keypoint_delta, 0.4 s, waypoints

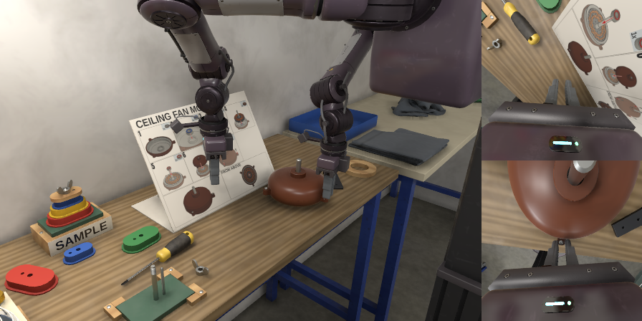R 245 527 965, 0 100 0, 49 0 87, 13. L -63 445 888, 0 100 1, -16 -1 99, 13. Base. Camera 577, 0 41 91, 100 -1 0

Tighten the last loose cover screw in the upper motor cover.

R499500499504500511497500487 L500500500 B500500500
